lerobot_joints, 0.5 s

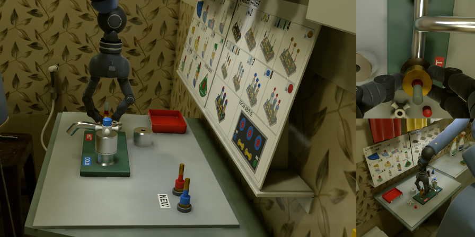R joints 132 12 -112 128 -55 25 9, 504 67 97, -1 0 -100, -96 -29 1, 30, tips 0 -27 176, 15 26 178, -15 26 178. Torso joints 506. Camera 816 -1072 510, -9 94 -33, 99 13 10
{"j1.pos": 132.4, "j2.pos": 12.1, "j3.pos": -112.5, "j4.pos": 128.3, "j5.pos": -54.6, "j6.pos": 25.3, "j7.pos": 9.0, "grip.pos": 20, "thumb_x.pos": 0.0, "thumb_y.pos": -26.9, "thumb_z.pos": 175.7, "index_x.pos": 15.2, "index_y.pos": 25.6, "index_z.pos": 177.5, "middle_x.pos": -15.2, "middle_y.pos": 25.7, "middle_z.pos": 177.9, "t1.pos": 506.2}

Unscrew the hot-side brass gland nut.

{"j1.pos": 134.9, "j2.pos": 11.0, "j3.pos": -115.3, "j4.pos": 128.4, "j5.pos": -50.6, "j6.pos": 25.9, "j7.pos": -46.5, "grip.pos": 10, "thumb_x.pos": 0.0, "thumb_y.pos": -4.7, "thumb_z.pos": 167.2, "index_x.pos": 15.2, "index_y.pos": 7.9, "index_z.pos": 171.6, "middle_x.pos": -15.2, "middle_y.pos": 7.0, "middle_z.pos": 171.6, "t1.pos": 506.5}
